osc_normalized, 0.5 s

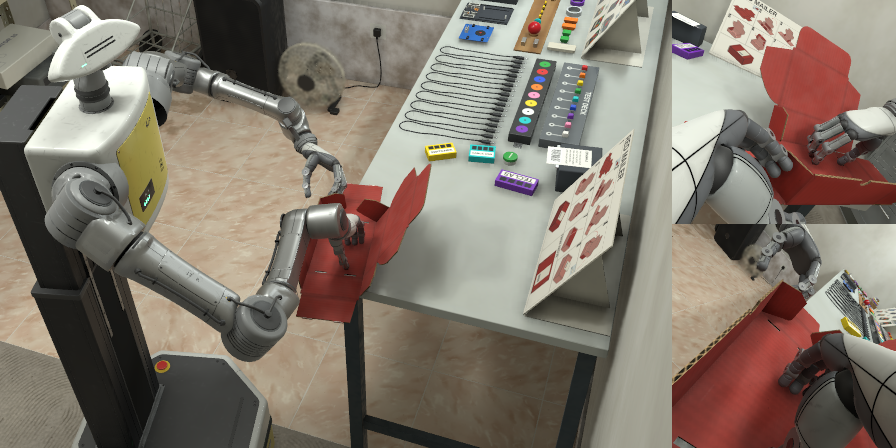R 519 147 839, 14 1 -99, 8 100 2, 66, tips 12 10 134, 24 92 135, 6 93 135, -11 95 131. L 427 325 875, -6 -89 -46, -100 6 0, 46, tips 14 -20 134, 24 -80 135, 6 -83 135, -11 -82 131. Base. Camera 741 -1289 2240, -13 73 -67, 99 13 -4

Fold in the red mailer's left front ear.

[0.000, 0.000, 0.000, 0.000, 0.000, 0.000, -0.30, 0.000, 0.000, 0.000, 0.000, 0.000, 0.000, 0.000, 0.000, 0.000, 0.000, 0.000, 0.000, 0.010, -0.384, 0.000, -0.135, 0.006, 0.000, 0.10, 0.000, 0.000, 0.000, 0.004, -0.007, 0.004, 0.000, 0.000, 0.000, 0.000, 0.000, 0.000, 0.000, 0.000, 0.000]
